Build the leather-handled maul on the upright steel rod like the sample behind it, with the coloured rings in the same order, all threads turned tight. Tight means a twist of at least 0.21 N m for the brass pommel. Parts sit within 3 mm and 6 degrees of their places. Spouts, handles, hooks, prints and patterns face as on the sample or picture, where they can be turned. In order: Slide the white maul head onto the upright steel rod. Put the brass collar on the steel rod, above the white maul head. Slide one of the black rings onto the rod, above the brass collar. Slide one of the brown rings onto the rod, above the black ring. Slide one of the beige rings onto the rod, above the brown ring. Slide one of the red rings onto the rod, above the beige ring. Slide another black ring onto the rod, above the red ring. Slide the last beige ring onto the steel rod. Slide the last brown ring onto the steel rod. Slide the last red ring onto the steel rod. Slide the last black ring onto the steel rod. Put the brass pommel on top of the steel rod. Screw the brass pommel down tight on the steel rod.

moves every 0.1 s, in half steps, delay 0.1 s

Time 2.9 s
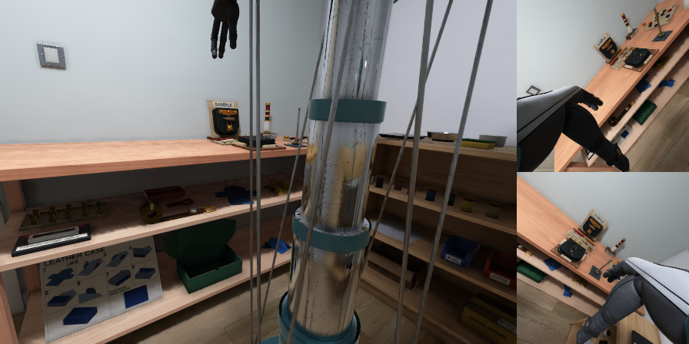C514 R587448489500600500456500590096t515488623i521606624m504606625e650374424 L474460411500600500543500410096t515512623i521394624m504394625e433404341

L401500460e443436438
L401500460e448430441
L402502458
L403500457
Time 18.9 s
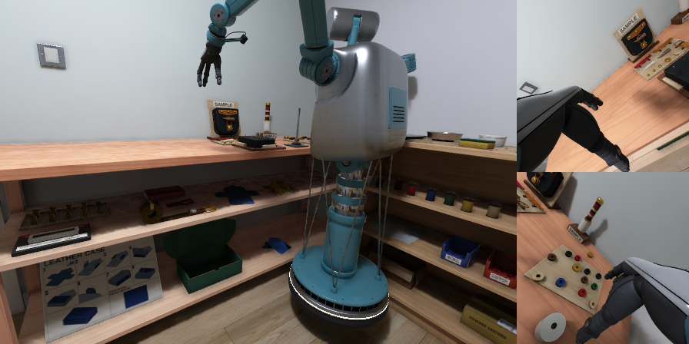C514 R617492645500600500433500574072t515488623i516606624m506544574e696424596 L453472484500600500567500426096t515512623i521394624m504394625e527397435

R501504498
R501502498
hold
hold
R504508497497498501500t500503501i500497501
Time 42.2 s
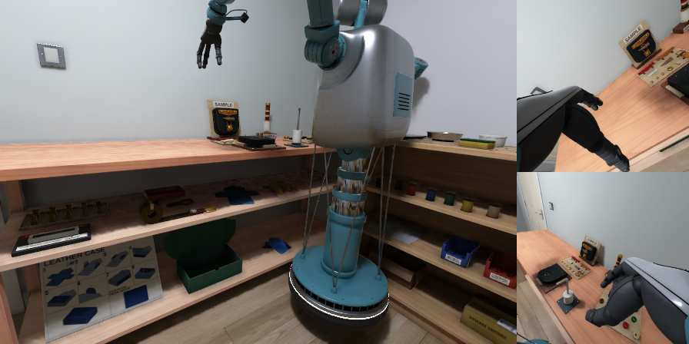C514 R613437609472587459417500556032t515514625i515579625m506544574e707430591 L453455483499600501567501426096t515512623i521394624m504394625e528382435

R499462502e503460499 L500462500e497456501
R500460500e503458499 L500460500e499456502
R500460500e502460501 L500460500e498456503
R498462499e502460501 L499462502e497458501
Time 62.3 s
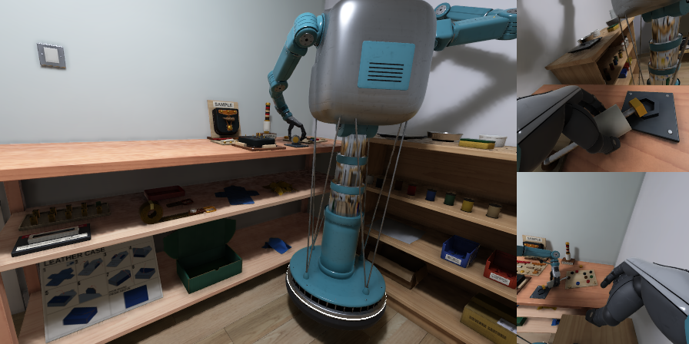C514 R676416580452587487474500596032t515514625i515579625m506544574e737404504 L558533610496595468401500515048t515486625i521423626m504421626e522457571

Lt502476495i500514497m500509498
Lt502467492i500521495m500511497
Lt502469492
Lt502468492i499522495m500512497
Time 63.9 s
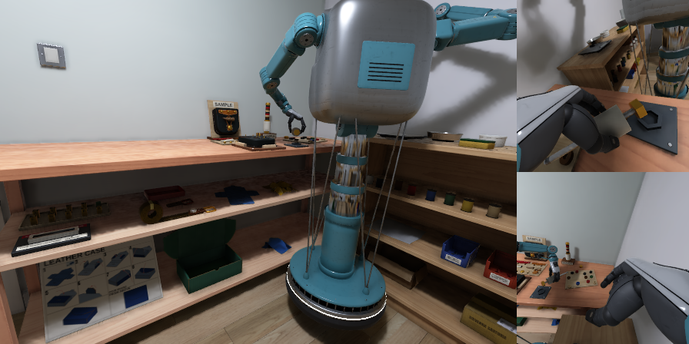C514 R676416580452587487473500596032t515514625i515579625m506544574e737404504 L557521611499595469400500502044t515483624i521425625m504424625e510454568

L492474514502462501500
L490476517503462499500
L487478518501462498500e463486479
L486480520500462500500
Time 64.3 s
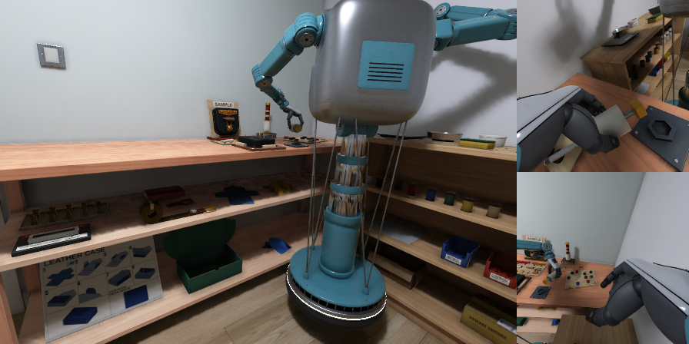C514 R676416580452587487474500596032t515514625i515579625m506544574e737404504 L556516615507595471403499474044t515483624i521425625m504424625e501453562

L487482523502462501500
L487486523503462499500
L485488523503462499500
L485490523502462501500
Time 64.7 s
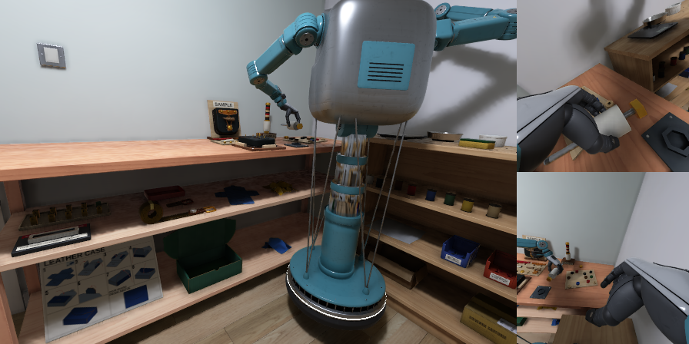C514 R676416580452587487474500596032t515514625i515579625m506544574e737404504 L553513619515596475415500447044t515483624i521425625m504424625e495450559

L486490524502464501500
L488490521502474501500
L490492517500486500500
L494494510500494500500
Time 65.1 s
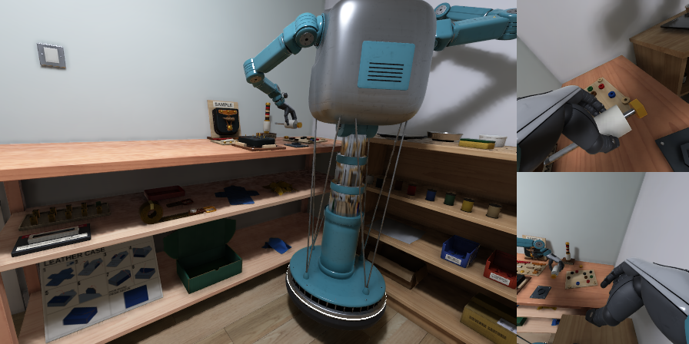C514 R676416580452587487474500596032t515514625i515579625m506544574e737404504 L550511625520596481431500428044t515483624i521425625m504424625e491449556

hold
hold
hold
Rt500499500i500501500m500500501
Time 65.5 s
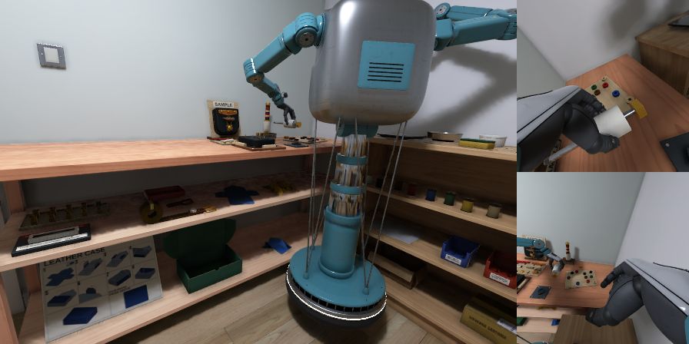C514 R676416580452587487474500596032t515514625i515579625m506544574e737404504 L550511626520596481433500426044t515483624i521425625m504424625e491449556

Rt500494501i502508501m499501512
Rt500484501i505517501m498514535
Rt500478499i506519500m499537546
Rt500481497i506516498m501557535
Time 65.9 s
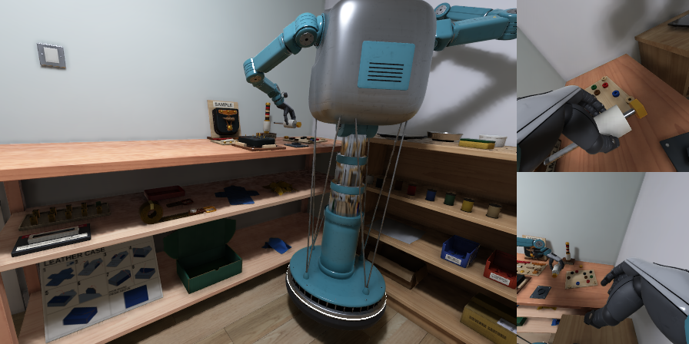C514 R676416580452587487474500596045t515507626i517589627m505545590e737404504 L550511626520596481433500426044t515483624i521425625m504424625e491449556

Ri504510497m502542516
Ri503505499m501526502
Rm500512499
Rm500507499
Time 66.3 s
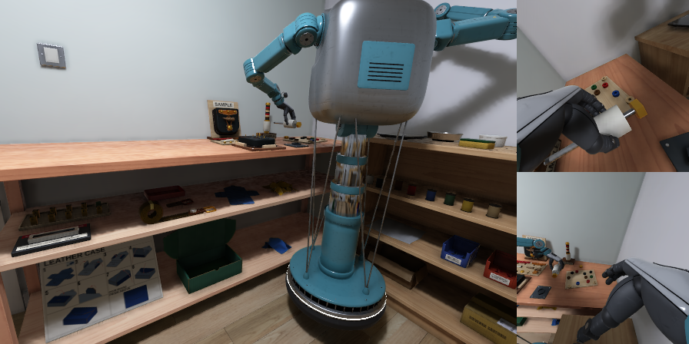C514 R676416580452587487474500596096t515489623i523605624m506600626e737404504 L550511626520596481433500426044t515483624i521425625m504424625e491449556

hold
R501502503501498498500
R502510513504496497500
R502520524507492495500
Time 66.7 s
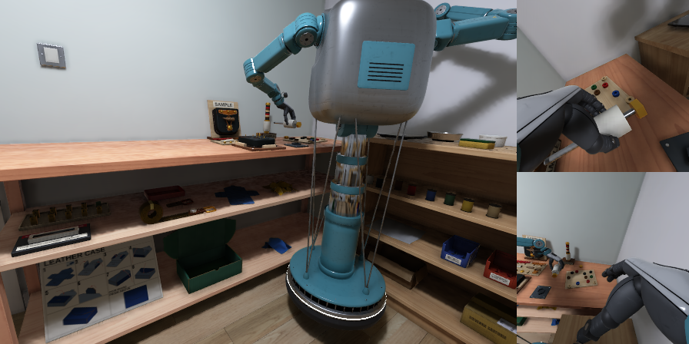C514 R676416580453587487473500596096t515488623i524606624m506606625e737404505 L550511626520596481433500426044t515483624i521425625m504424625e491449556

R503530536512488491500
R501540547515482486500
R500550557519478483500
R497562567522474481500
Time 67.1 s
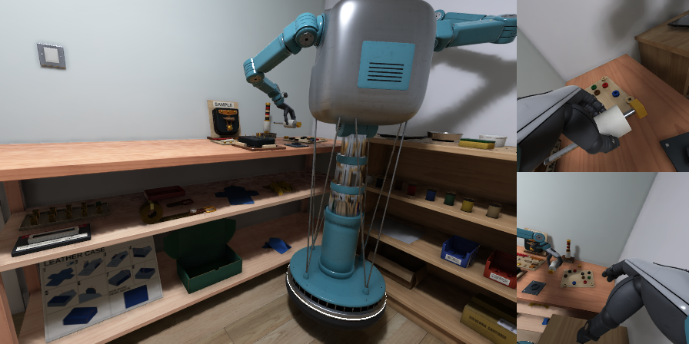C514 R677422588460591490464494593096t515488623i524606624m506606625e738407511 L550511626520596481433500426044t515483624i521425625m504424625e491449556

R491576573525470475500
R483588580527466472500
R472600583531462469500e485556583
R458610582535458467500e477558581
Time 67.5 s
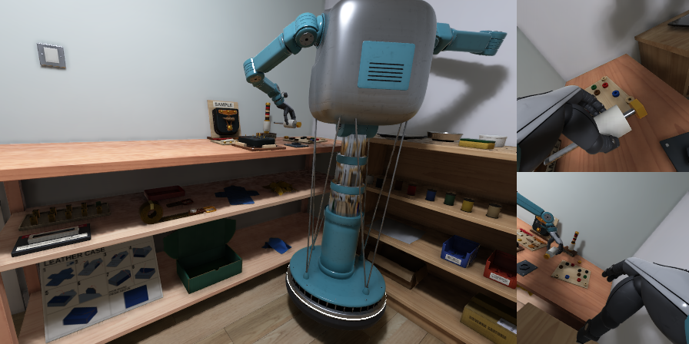C514 R675439604477597500443487581096t515488623i524606624m506606625e738417527 L550511626520596481433500426044t515483624i521425625m504424625e491449556

R445616577538452464500e467564583
R430622571539448463500e455572585
R415622565541444459500e446574580
R399622553546438459500e435576574
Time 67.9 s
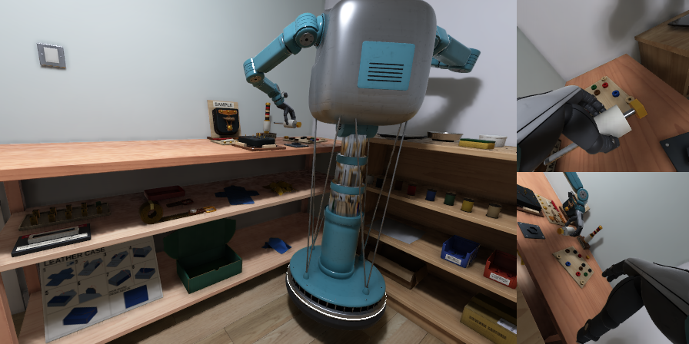C514 R665464622499598522415488552096t515488623i524606624m506606625e731431546 L550511626520596481433500426044t515483624i521425625m504424625e491449556

R384620535548432456500e426576566
R377618518551426446500
R377612502555418435500
R375598489559412432500
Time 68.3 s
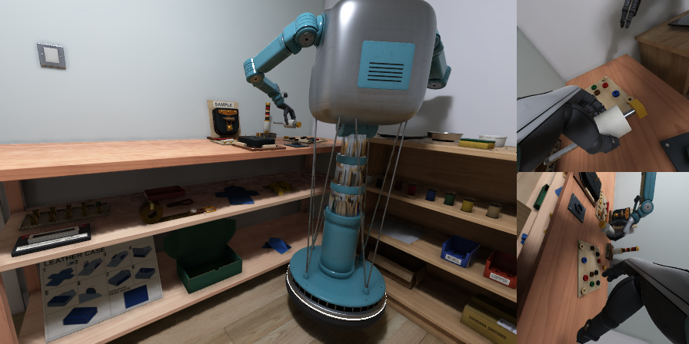C514 R641490632511582557401511503096t515488623i524606624m506606625e715447561 L550511626520596481433500426044t515483624i521425625m504424625e491449556

R373578481562412434500e408548540
R371558473562412439500e409544531
R369542463561416445500e413534524 L500496500
R373528456560420451500e419526518
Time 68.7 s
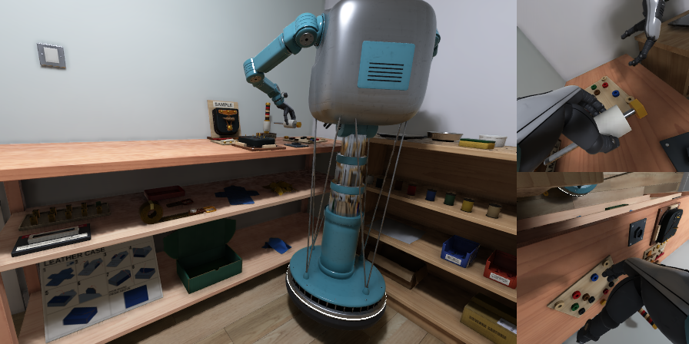C514 R613506629493545589433564463096t515488623i524606624m506606625e695457570 L550511626520596481433500426044t515483624i521425625m504424625e491449556

R382516449559426457500e426522513
R392506446556434462500e433518508
R403500448549442470500e441512506
R419498452542452475500e450508504
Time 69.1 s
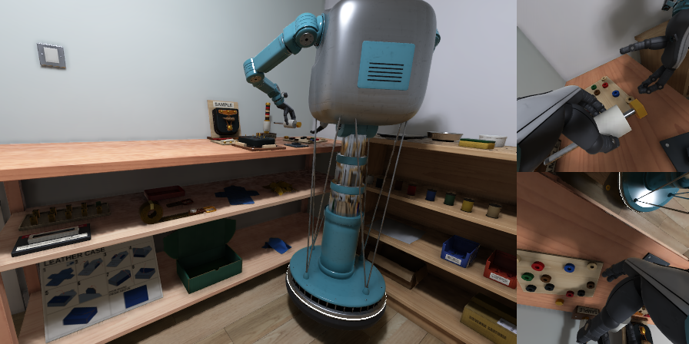C514 R585509619452514587480594474096t515488623i524606624m506606625e679462573 L550511626520596481433500426044t515483624i521425625m504424625e491449556

R438496458533464482500e462506502 Lt504467491m501511497
R457496467526474487500e472504500
R473498478516484493500e484502500
R489498491506492497500e493502501
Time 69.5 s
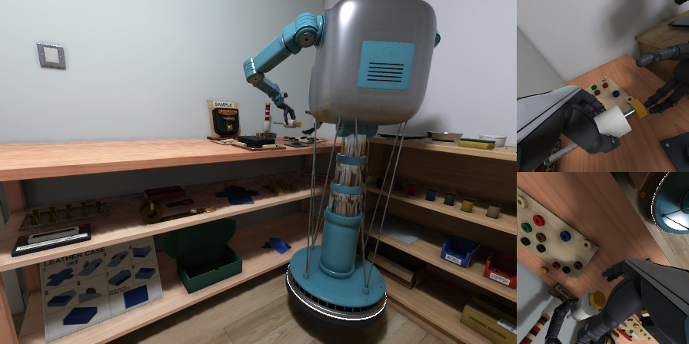C514 R570508609430501571499600497096t515488623i524606624m506606625e670464573 L550511626520596481433500426044t515483624i521425625m504424625e491449556

hold
hold
hold
hold
hold
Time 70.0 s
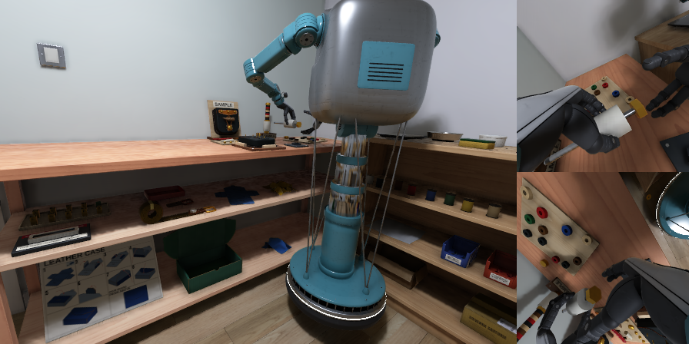C514 R569508608428500569500600500096t515488623i524606624m506606625e669464573 L550511626520596481433500426044t515483624i521425625m504424625e491449556

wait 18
R493504505t500508502i500495501m500497500
R483510514t500514502i500489501m500492500
R468516528t500516501i500486501m500488500
R458520538t500510500i500489500m500488500
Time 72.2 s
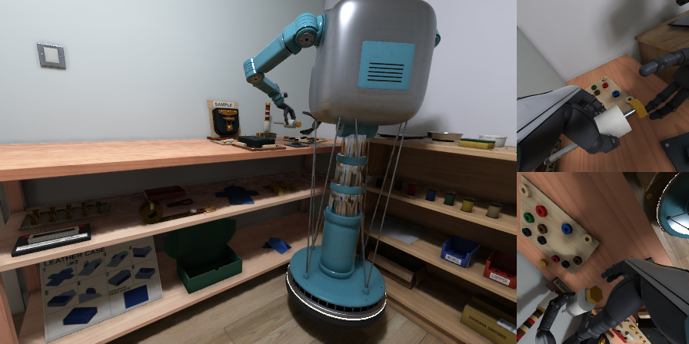C514 R567509609428500569500600500091t515495624i524599625m506603625e667464573 L550511626520596481433500426044t515483624i521425625m504424625e491449556

R458514538t500503500i500496500m500494500
R465508533t500501500i500497500m500495500
R474504526m500496500
R480502519i500499500
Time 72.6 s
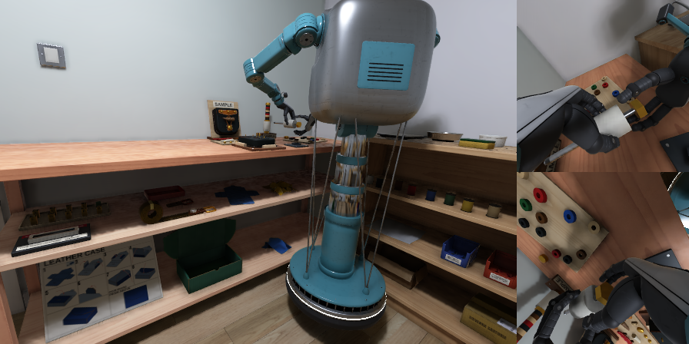C514 R558512617428500569500600500071t515504625i524590626m506592625e657463574 L550511626520596481433500426044t515483624i521425625m504424625e491449556

R485500514
R487500511e485502494
R493500508 Lt505467491i499521495
hold
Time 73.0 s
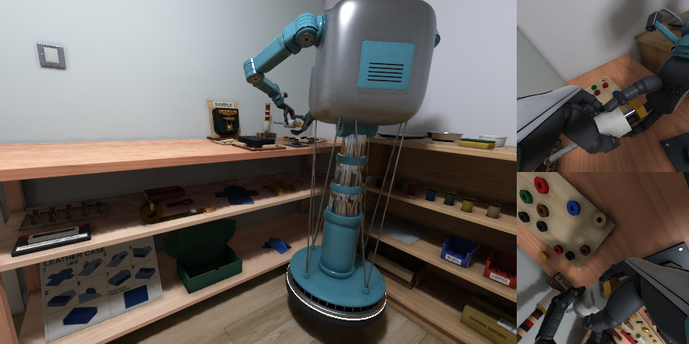C514 R554512621428500569500600500069t515505624i524588626m506589625e652463573 L550511626520596481433500426044t515483624i521425625m504424625e491449556

hold
hold
Rt500504500i500496500m500495500
hold
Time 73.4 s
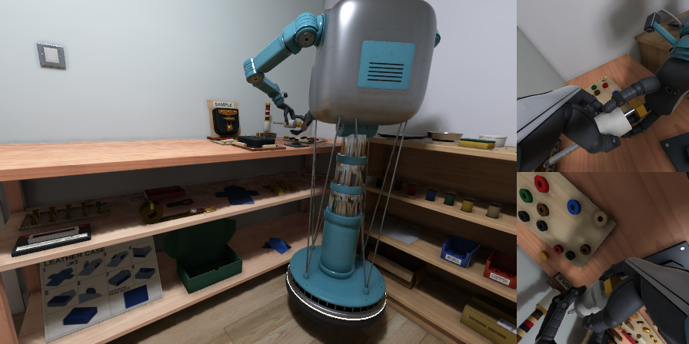C514 R554512621428500569500600500069t515505624i524588626m506589625e652463573 L550511626520596481433500426044t517483625i521425626m504424625e491449556

Rt500504500i500496500m500495500
Rt500504500i500495500m500495500
Rt500504500m500495500
Rt500504500i500495500m500495500 Lt502467490
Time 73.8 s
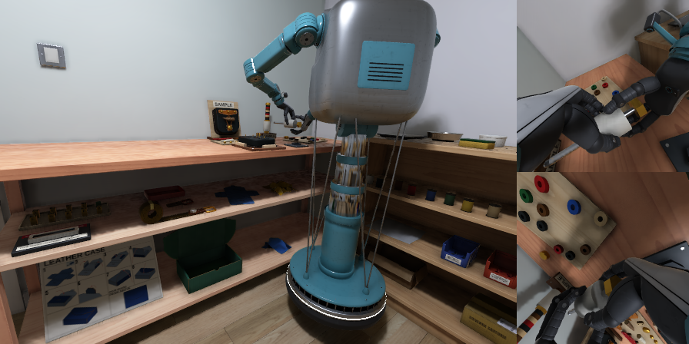C514 R554512621428500569500600500058t515510625i524583626m506582625e652463573 L550511626520596481433500426044t517483625i521425626m504424625e491449556

Rt500504500i500495500m500495500
Rt500504500i500495500m500495500
Rt500504500i500494500m500495500
Rt500499500i500499500m500501500
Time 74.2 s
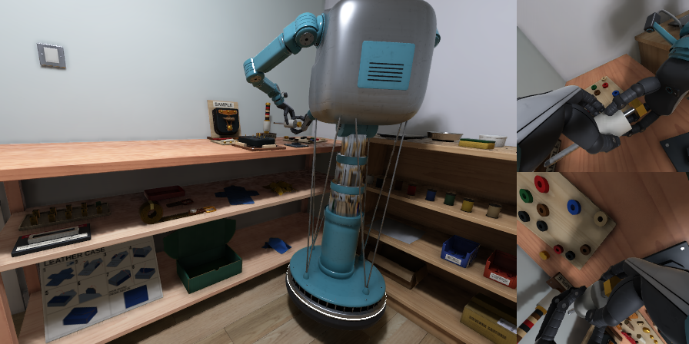C514 R554512621428500569500600500048t515514625i524577626m506577625e652463573 L550511626520596481433500426044t517483624i521425626m504424625e491449556

Rt501516498i499492499m500493498
Rt503532492i498485496m500486495 Lt501468491
Rt504541486i498479494m500480493
Rt504539487
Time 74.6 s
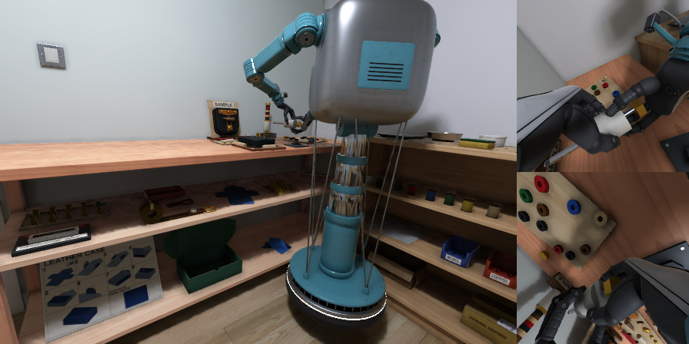C514 R554512621428500569500600500043t515517624i524576625m506575625e652463573 L550511626520596481433500426044t517483624i521425626m504424625e491449556

Rt504540486i498477494m499479493
Rm499479493
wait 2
Rt503533490i497481496m500483495 L500500500t501477495i499516497m500508498
Rt502528493i497483497m500485496 Lt500493499i500505499m500502499
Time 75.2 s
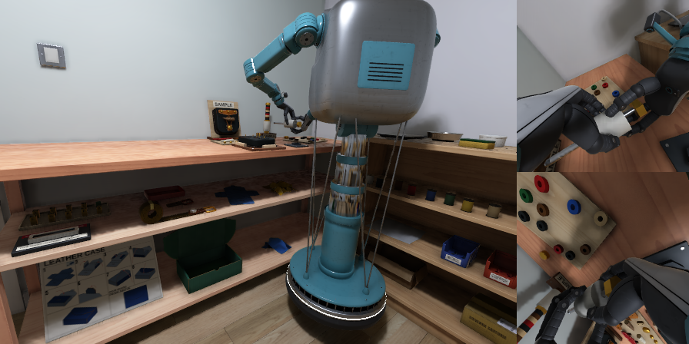C514 R554512621428500569500600500043t515518624i525576625m505575625e652463573 L550511626520596481433500426044t516483624i521424626m504424625e491449556

Lt500501500i500499500m500499500
Lt500501500i500499500m500499500
Lt500501500i500498500m500498500
Lt500502500i500498500m500498500
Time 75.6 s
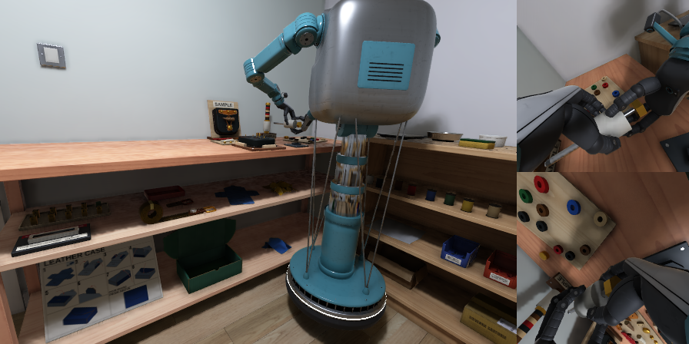C514 R554512621428501569501600500043t515518624i525576626m505575625e652463573 L550511626520596481433500426048t516486624i521422626m504422625e492449556

Lt500506500i500494500m500494500
Lt500510500i500490500m500490500
Lt499509500i500491500m500490500
Lt499505500m500495500
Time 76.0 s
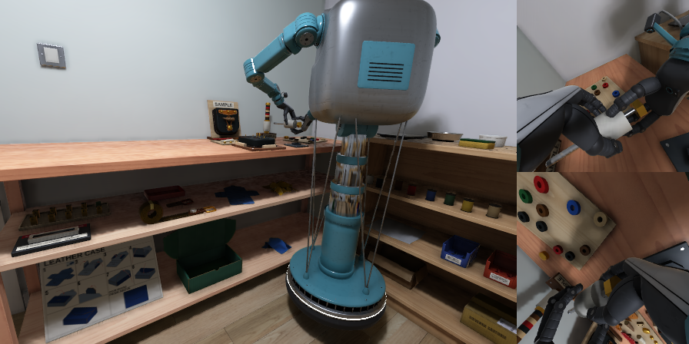C514 R554513621428501569501600500043t515518624i525576626m505575625e652463573 L550511626520596481433500426064t516493625i521414626m504414625e491449556

hold
hold
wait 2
L499488502
L495472504
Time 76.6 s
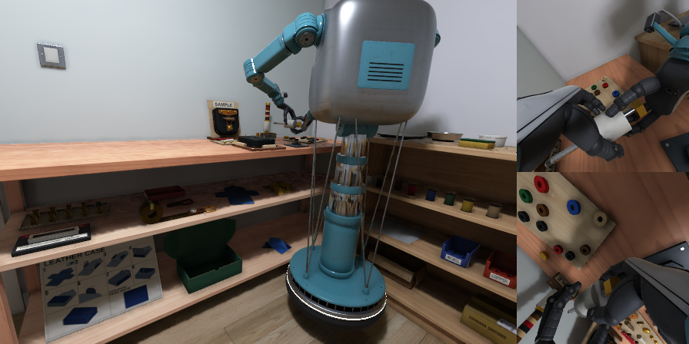C514 R554512621428501569501600500043t515518624i525576626m505575625e652463573 L550511626520596481433500426070t515496625i521411626m504411625e491449556

L491448508
L488426509e484464505
L481410510e478456502
L471410502500498500500e476458493
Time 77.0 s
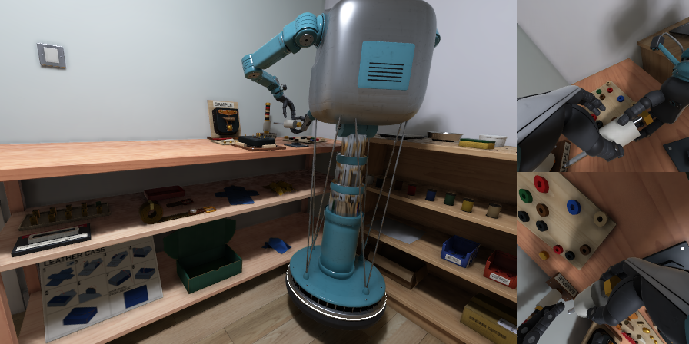C514 R554512621428501569500600500043t515518624i525576626m505575625e652463573 L547498628520596482433500426070t515496625i521411626m504411625e489444557

L449430480501494503500
R503498499 L428454457503490504500
R512496502498504499500 L418476442502484505500
R527492509497510496500 L418492438502482505500
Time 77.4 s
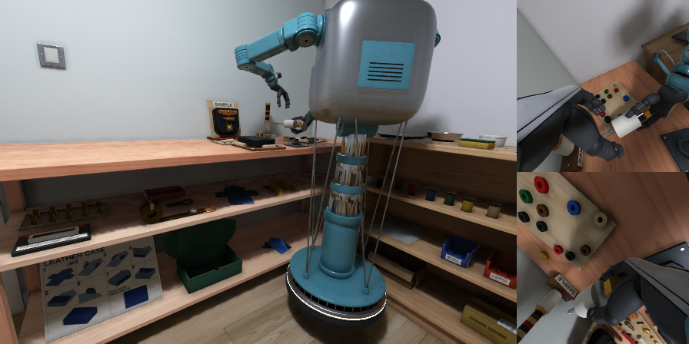C514 R555512621428501569501600499043t515518624i525576626m505575625e652463573 L535485622519597484437500422070t515496625i521411626m504411625e481436550

R553488516494516494500 L419502436503482506500
R573486521491522492500 L420508434502482508500
R582482521491526492500t503530492i497481496m501483495 L420512434502480508500
R583482519491526492500t504534490i497479495m500481494 L420516434502480508500
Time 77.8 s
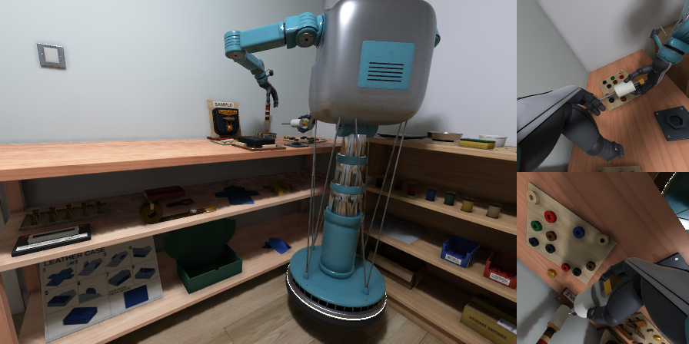C514 R568510625438508578505600493043t515518624i524576626m505575625e658461575 L517485609516598489449498414070t515496625i521411626m504411625e471428531

R582482517489526491500t504538487i497477494m500479493 L421518433502482508500
R582480514488526493500t504540486i497476493m500478492 L423518434502482508500
R584480510488526493500 L423518434503480506500
R585482509490526494500i497476494 L423518434503480506500e503452433
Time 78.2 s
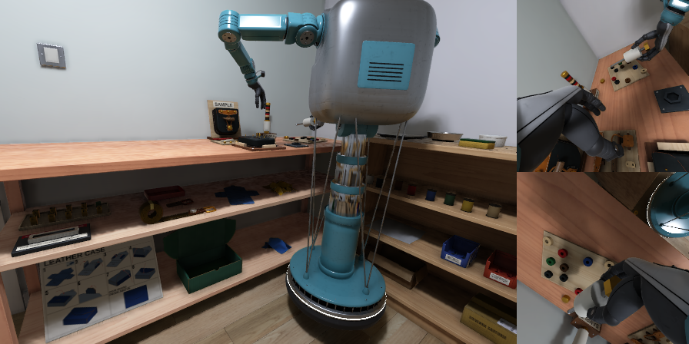C514 R586507629455519587509598483043t515518624i524576625m507575625e669458578 L500489594511599493462498407070t515496625i521411626m504411625e467416513

R585480504489528496500 L420518434502480508500e507458442
R584480501487528495500 L422520435502482508500
R582478500486528497500 L421520433502482508500
R583478496486528497500 L421520433502480508500
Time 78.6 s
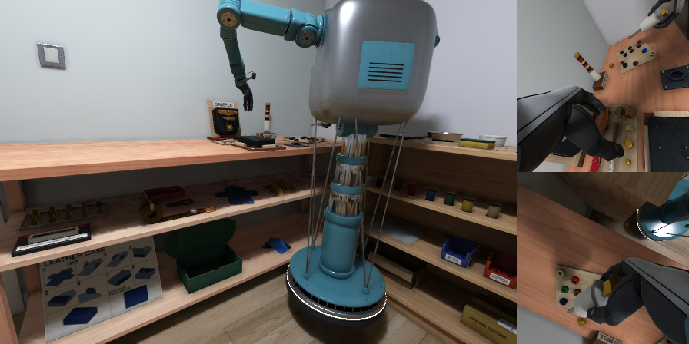C514 R605504630474530592508596472043t515518624i524576626m507575625e679455578 L482493580507600497476499403070t515496625i521411626m504411625e469406500

R582476493486528497500 L421518433502480508500
R583476492486528497500 L422518435502482508500
R582474489485530498500 L426518440502486505500
R580474485484532500500 L435516445501490503500
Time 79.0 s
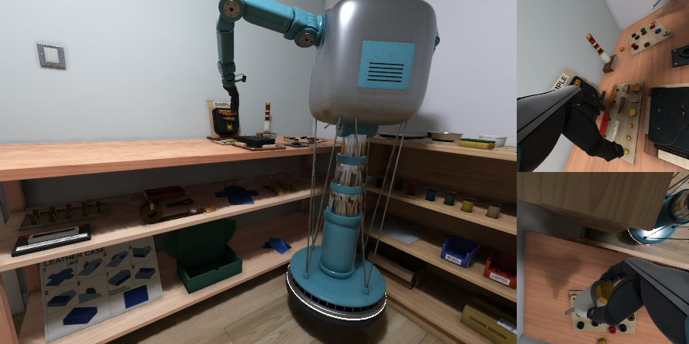C514 R624499628494541591503591459043t515518624i524576626m507575625e689451577 L465497566501600500490500400070t515496625i521411626m504411625e471403490

R576472483486532501500 L454512460501494503500
R574472482486530501500 L472508477
R573472481486530501500 L487502490
R569470479485530503500 L497500496
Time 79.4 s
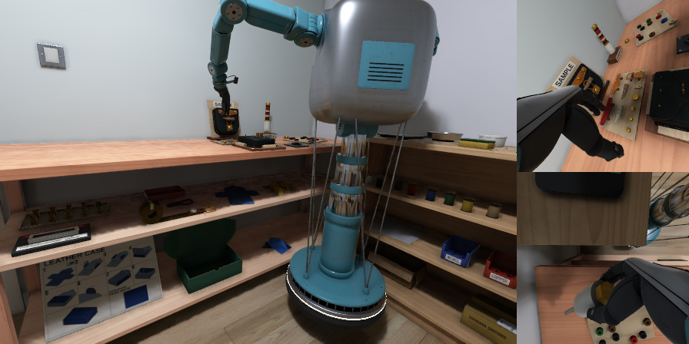C514 R642494624514551585492586449043t515518624i524576626m507575625e698447574 L456500559500600500494500400070t515496625i521411626m504411625e473408482

R565468479485530503500
R561468477486530504500
R557468477485532506500
R553468475485532506500
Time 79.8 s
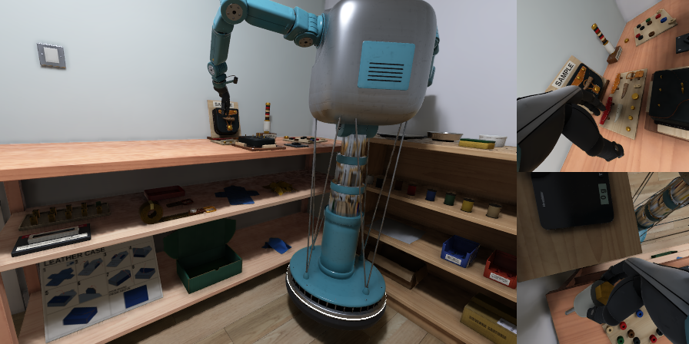C514 R656488619530561573477579443043t515518624i524576626m507575625e706443570 L456500558500600500494500400070t515496625i521411626m504411625e473408482

R550466476487530507500
R548466476486530508500
R544464479488530509500t505540486
R539462480488530509500
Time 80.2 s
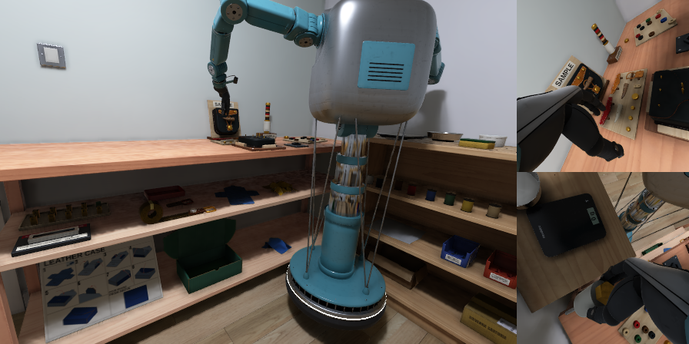C514 R667481613541571557459570442043t515518624i524576626m507575625e713439566 L456500559500600500494500400070t515496625i521411626m504411625e473408482

R536462481488530509500
R533462482490530510500
R529460484490530510500e522474485
R528460486489530512500e522468485 L498500499
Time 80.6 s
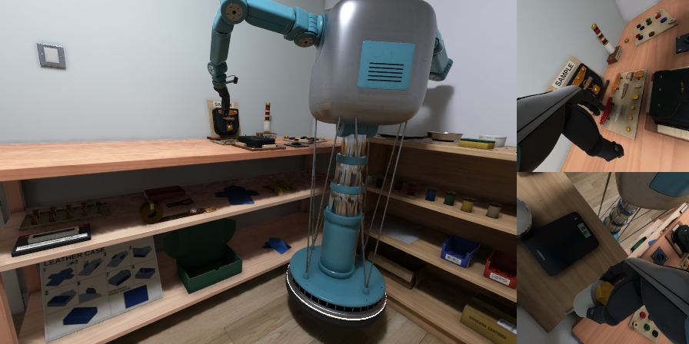C514 R675474608546579541441561448043t515518624i524576626m507575625e719435562 L456500559500600500494500400070t515496625i521411626m504411625e473408482

R526458490490530513500e520472484
R523458492493530512500e514480487
R521456496493530512500e514480487 L500500500
R517458498492530514500
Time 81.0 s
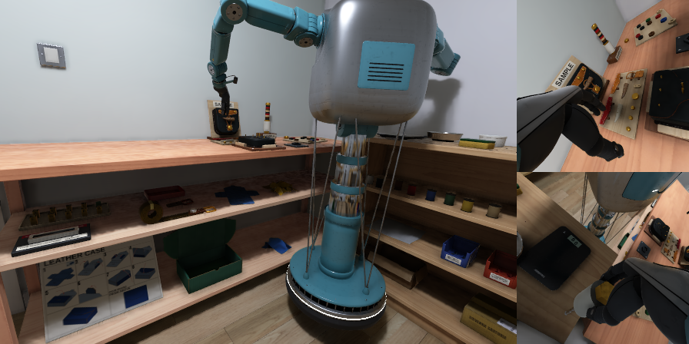C514 R681465606545586525424551459043t516518624i524576626m507575625e723430559 L456499558500600500494500400070t515496625i521411626m504411625e473408482

R513466501494522510500
R509478500497514505500
R503488499499508502500
R500494500
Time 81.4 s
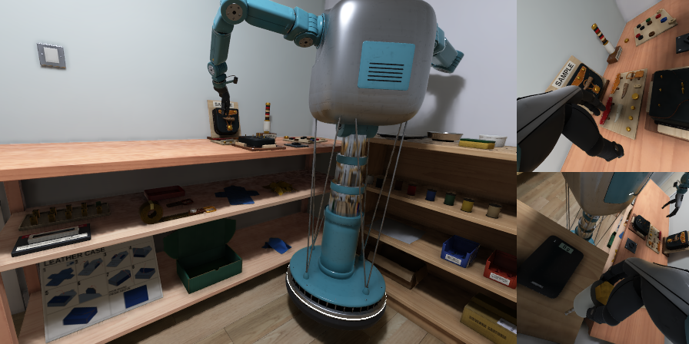C514 R684460605542590515416544469043t516518624i524576626m507575625e725427558 L456500559500600500494500400070t515496625i521411626m504411625e473408482

hold
hold
R498498499
hold
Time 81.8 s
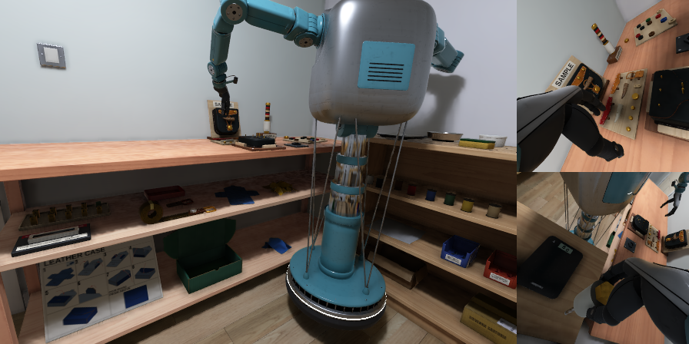C514 R684459606542590515416544470043t516518624i524576626m507575625e725427558 L456500559500600500494500400070t515496625i521411626m504411625e473408482

hold
B499501501
B499501502
B499501503
B499502504
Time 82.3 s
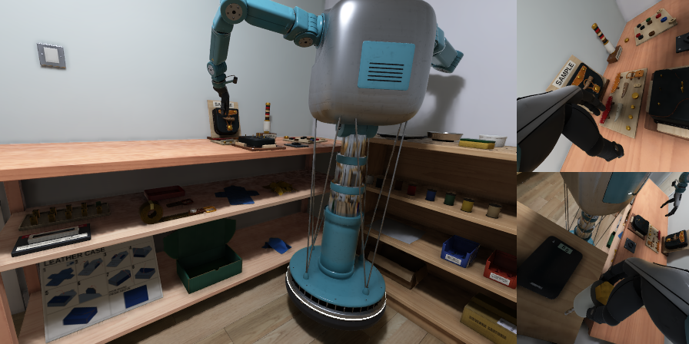C514 R683459605542590515416544469043t516518624i524576626m507575625e724427558 L456500558500600500494500400070t515496625i521411626m504411625e473408481

B499503504
B498503504
B498502505
B498502505
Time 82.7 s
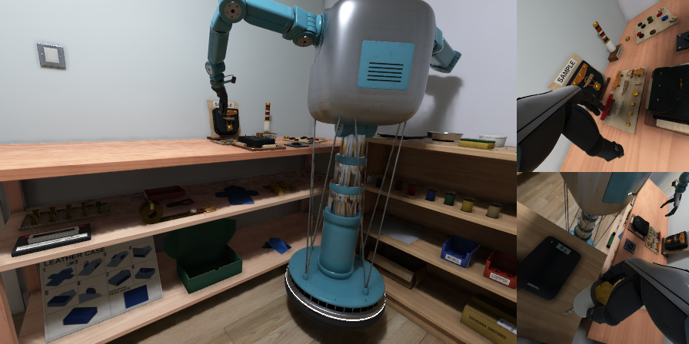C514 R680459606541590515416544468043t516518624i524576626m507575625e722427558 L454500555500600500496500400070t515496625i521411626m504411625e472408479

B498503506
B498504506
B497504507
B497504507
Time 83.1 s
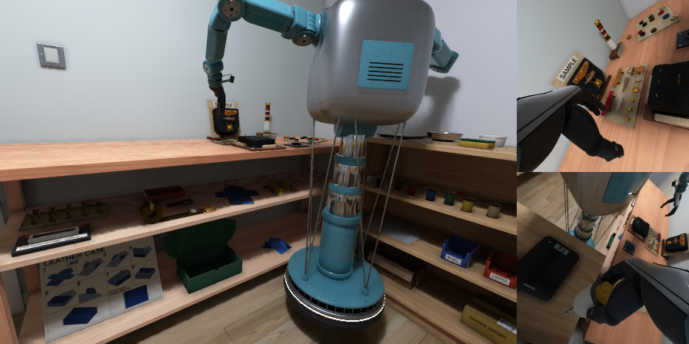C514 R677459606541590516417544467043t516518624i524576626m507575625e720427560 L452500551500600500498500400070t515496625i521411626m504411625e472408476

B497504507
B497504507
B497504508
Ri498477494m498479492 B497504508
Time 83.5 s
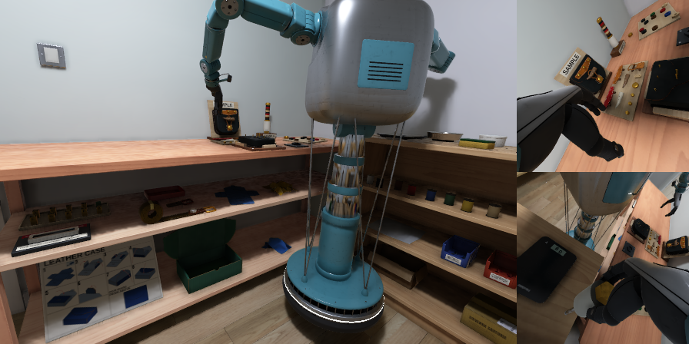C514 R673459607541590517418544465043t516518624i524576626m507575625e717427561 L449500546500600500500500400070t515496625i521411626m504411625e470408472

B497504507
B497504507
B497505508
B497505508
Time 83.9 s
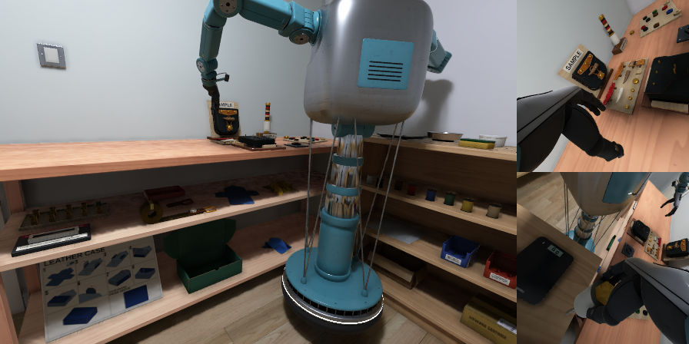C514 R669459607540590518418544463042t516518624i525576626m505574625e714427562 L446499541500600500502500400070t515496625i521411626m504411625e470408467

B498504507
B498504507
B497504507
B497503507
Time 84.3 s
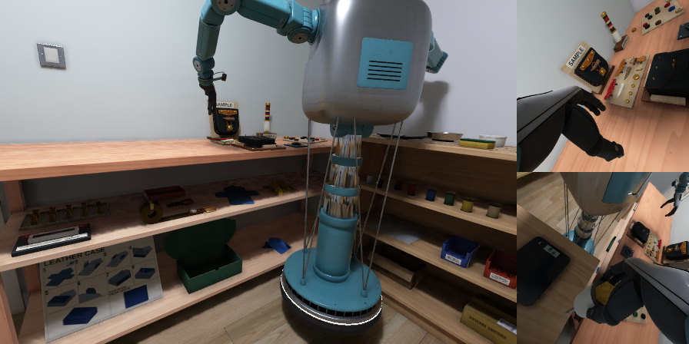C514 R664459607540590519419544461042t516518624i525576626m505574625e710427563 L443499536500600500505500400070t515496625i521411626m504411625e468408463

B498503506
B498503506
B498503505
B498503505
